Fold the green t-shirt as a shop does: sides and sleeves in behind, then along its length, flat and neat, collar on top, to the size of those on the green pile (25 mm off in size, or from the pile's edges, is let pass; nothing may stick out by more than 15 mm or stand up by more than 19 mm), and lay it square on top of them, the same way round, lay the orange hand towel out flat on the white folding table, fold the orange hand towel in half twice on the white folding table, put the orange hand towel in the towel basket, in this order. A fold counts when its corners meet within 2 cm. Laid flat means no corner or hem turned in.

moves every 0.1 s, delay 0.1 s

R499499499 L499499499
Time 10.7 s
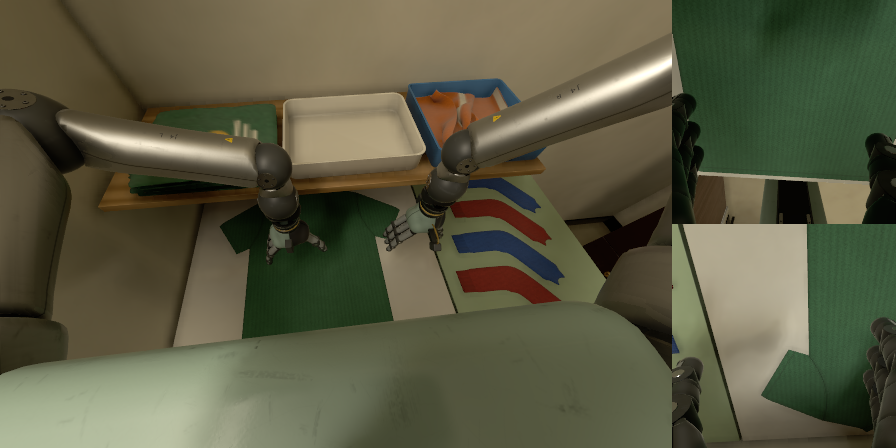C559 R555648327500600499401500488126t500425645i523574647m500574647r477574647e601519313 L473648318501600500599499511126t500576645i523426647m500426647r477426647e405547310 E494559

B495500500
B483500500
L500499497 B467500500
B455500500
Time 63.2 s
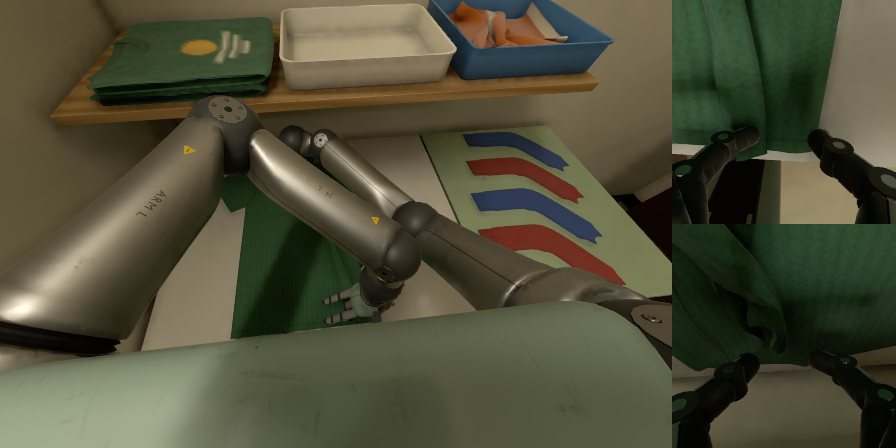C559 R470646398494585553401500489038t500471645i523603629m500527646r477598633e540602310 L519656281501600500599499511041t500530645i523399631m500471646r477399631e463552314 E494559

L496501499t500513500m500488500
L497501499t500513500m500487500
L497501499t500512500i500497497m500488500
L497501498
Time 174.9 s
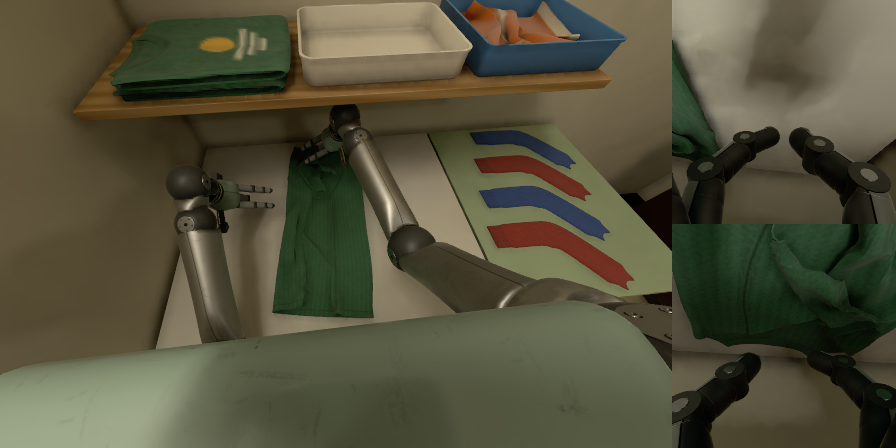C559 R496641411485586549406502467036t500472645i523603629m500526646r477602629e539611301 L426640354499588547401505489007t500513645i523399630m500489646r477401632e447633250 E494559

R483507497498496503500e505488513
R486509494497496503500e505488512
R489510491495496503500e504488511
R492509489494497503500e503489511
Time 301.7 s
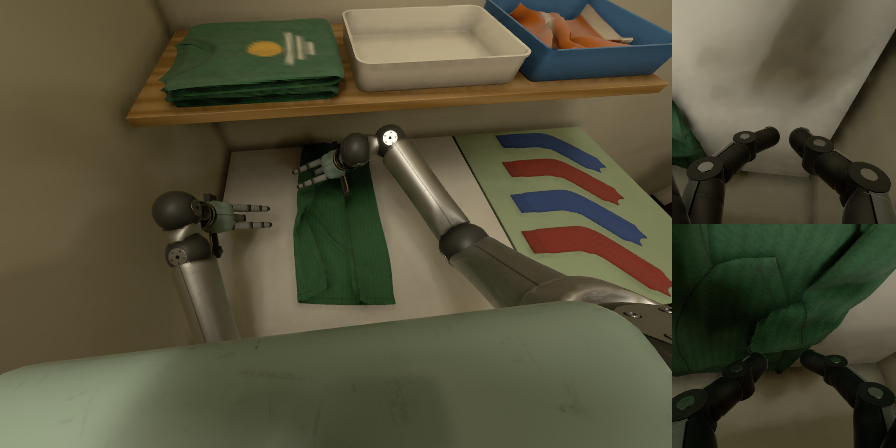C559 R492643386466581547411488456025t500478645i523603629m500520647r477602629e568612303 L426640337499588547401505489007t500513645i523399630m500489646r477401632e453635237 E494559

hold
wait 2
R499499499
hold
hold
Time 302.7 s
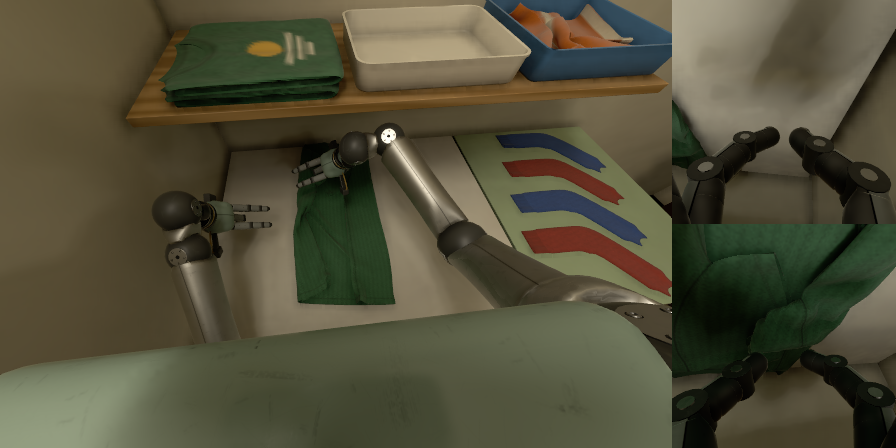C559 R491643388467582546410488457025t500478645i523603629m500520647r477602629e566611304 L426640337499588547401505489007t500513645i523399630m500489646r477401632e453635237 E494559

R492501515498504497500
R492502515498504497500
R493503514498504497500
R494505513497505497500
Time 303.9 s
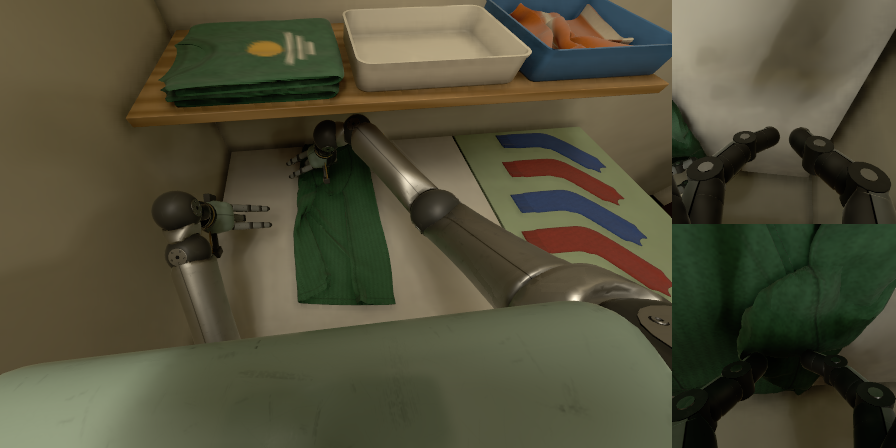C559 R484654402483589542404494472025t500478645i523603629m500520647r477602629e550598315 L426640337499588547401505489007t500513645i523399630m500489646r477401632e453635237 E494559

R500513500
hold
R501502499
hold
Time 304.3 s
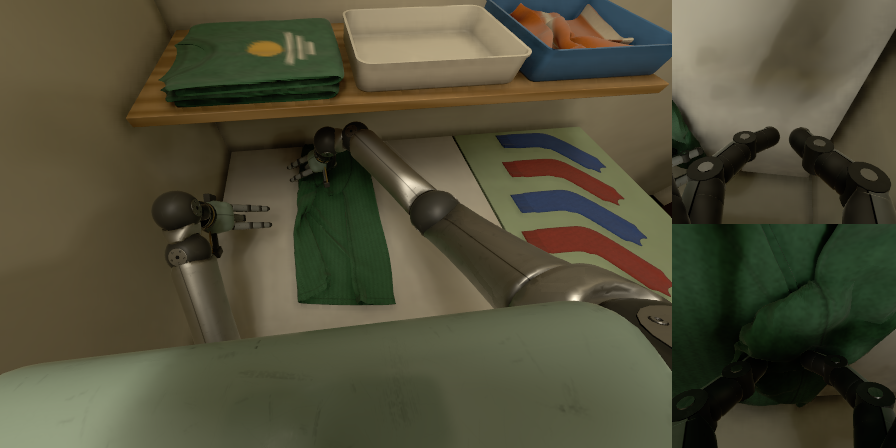C559 R484657403482589543404494472025t500478645i523603629m500520647r477602629e550599314 L426640337499588547401505489007t500513645i523399630m500489646r477401632e453635237 E494559

Rt500499500m500501500
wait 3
R500500499
R500501500
R500501500
R500501500
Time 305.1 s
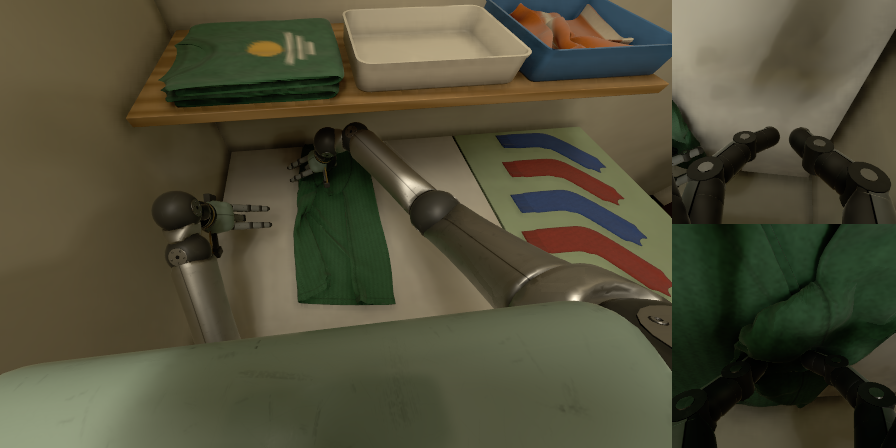C559 R484658403482589543404494472026t500477645i523603629m500521647r477602629e550599315 L426640337499588547401505489007t500513645i523399630m500489646r477401632e453635237 E494559

Rt500499501
hold
R500500499
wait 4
R500501500
hold
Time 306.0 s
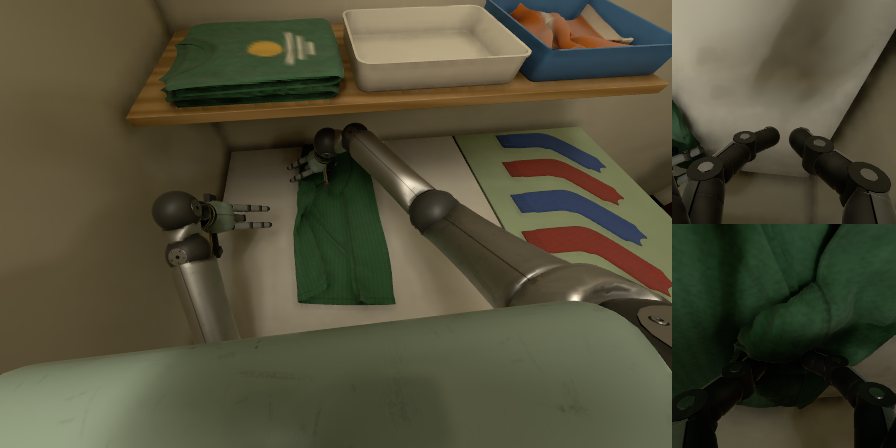C559 R484658403482589543404494472026t500477645i523603629m500521647r477602629e550599315 L426640337499588547401505489007t500513645i523399630m500489646r477401632e453635237 E494559

Rt500499500
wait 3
R501492499501498501500
R501485499501497502500
R502482498502497503500
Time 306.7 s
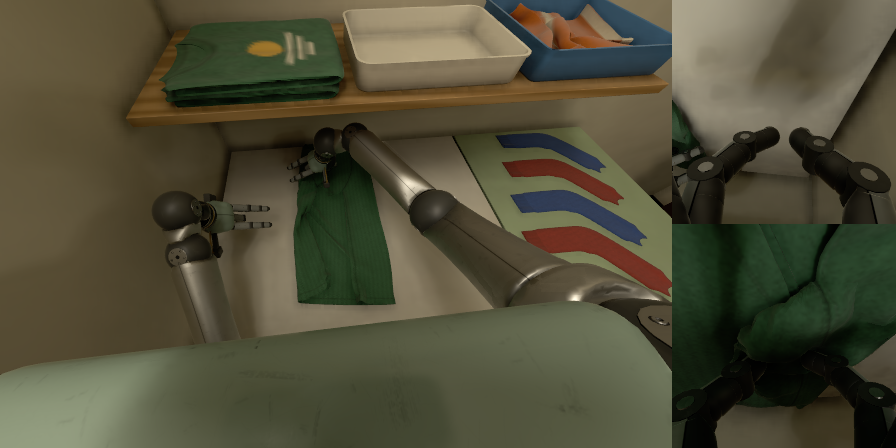C559 R484657403481588543405494470026t500477645i523603629m500521647r477602629e551599315 L426640337499588547401505489007t500513645i523399630m500489646r477401632e453635237 E494559

R503482497502496503500t500501500
R503484496502496502500
R503485495502496502500
R505487491502497502500
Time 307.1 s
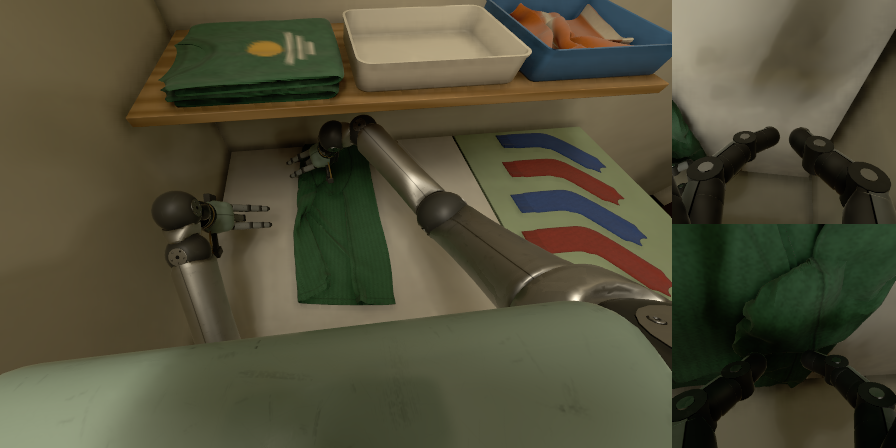C559 R484650403476586544406492466026t500477645i523603629m500521647r477602629e554600314 L426640337499588547401505489007t500513645i523399630m500489646r477401632e453635237 E494559

R506488487502497503500
R507490484502497503500
R509491482502497502500
R509493480502497502500
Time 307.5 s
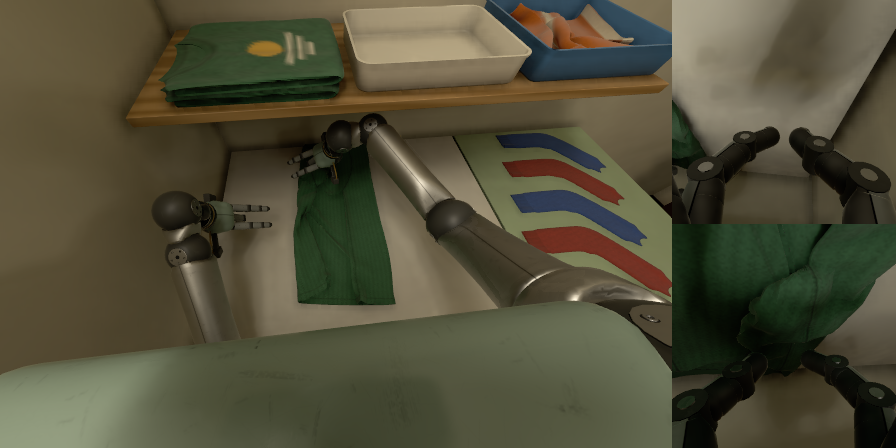C559 R487645398471584546409489461026t500478645i523603629m500521647r477602629e560603311 L426640337499588547401505489007t500513645i523399630m500489646r477401632e453635237 E494559

R509495479
R509496479501498501500
R508497481501497501500
R505499487501498501500
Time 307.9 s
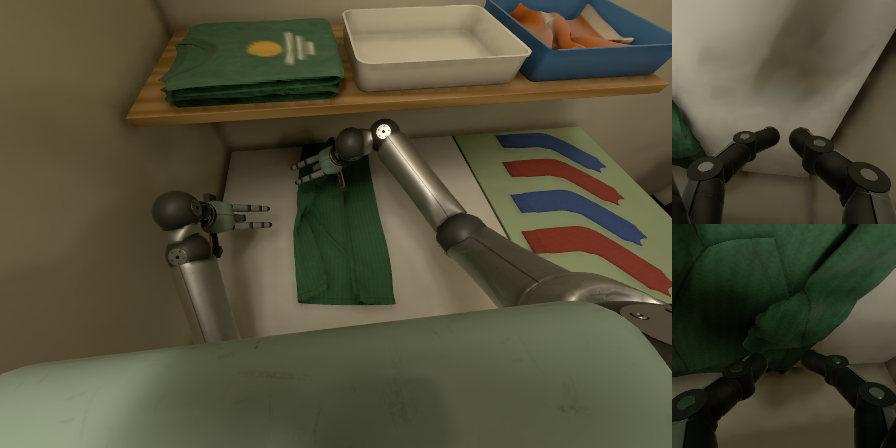C559 R491643388467582547411488457026t500478645i523603629m500521647r477602629e568610305 L426640337499588547401505489007t500513645i523399630m500489646r477401632e453635237 E494559

hold
hold
hold
hold
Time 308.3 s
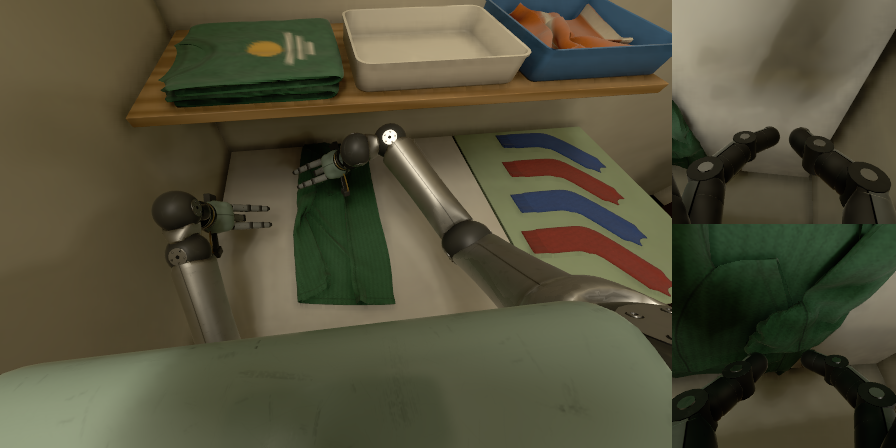C559 R492643386466581547411488456026t500478645i523603629m500521647r477602629e569610304 L426640337499588547401505489007t500513645i523399630m500489646r477401632e453635237 E494559

hold
Le496501499
Le492501498
hold
hold
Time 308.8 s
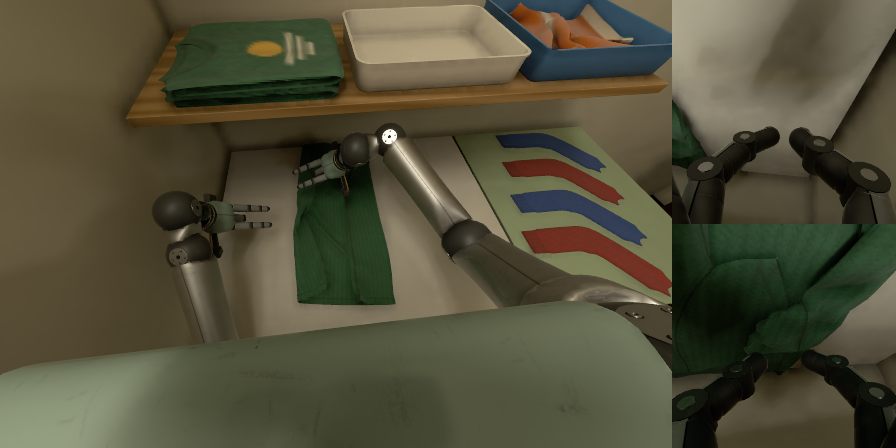C559 R491643386466581547411488456026t500478645i523603629m500521647r477602629e569610304 L426640337499588547401505489007t500513645i523399630m500489646r477401632e451635236 E494559

hold
B499500500
B493499500
B483498500
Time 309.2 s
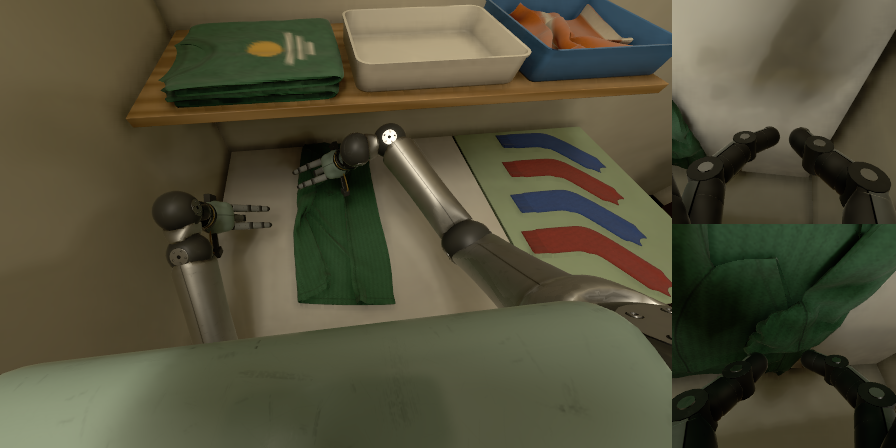C559 R492644386466582547411488456026t500478645i523603629m500521647r477602629e569610303 L426640337499588547401505489007t500513645i523399630m500489646r477401632e451635235 E494559

B473497500
L501497496501500500500 B464496499
B456495499
B450494499
